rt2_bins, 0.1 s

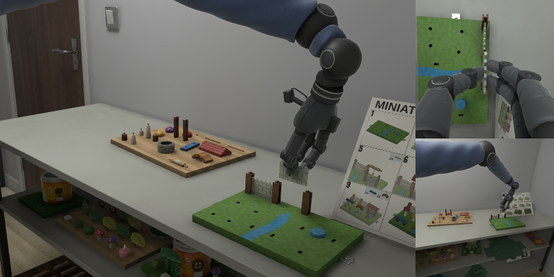R 322 -1134 126, 15 31 -94, 96 -28 6, 0, tips 0 -11 176, 15 10 178, -15 11 178. Base. Camera -589 -1388 475, 85 44 -30, 47 -88 2

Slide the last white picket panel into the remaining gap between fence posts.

0 129 128 126 128 127 129 254 128 128 128 128 128 128 128 128 128 128 128 128
